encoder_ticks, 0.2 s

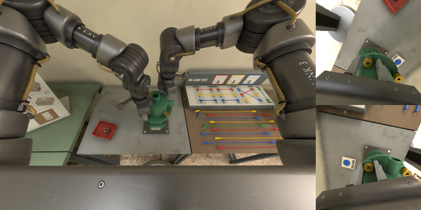R joints 107 5 -110 97 -69 14 68, 500 -45 212, 0 0 -100, -92 -40 0, 33. L joints 112 7 -112 125 -62 7 133, 389 69 211, 0 0 -100, 95 31 0, 45. Torso joints 724. Base. Head 0 55. Camera 122 0 669, 57 0 -82, 0 -100 0
3263,2102,791,3152,1259,2209,2827,33,3321,2130,772,3467,1343,2133,3563,45,724,0,0,2048,2047,2674

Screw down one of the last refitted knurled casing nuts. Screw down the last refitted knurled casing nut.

3275,2105,799,3155,1251,2221,2828,33,3339,2135,785,3471,1339,2153,3566,45,724,0,0,2048,2047,2674
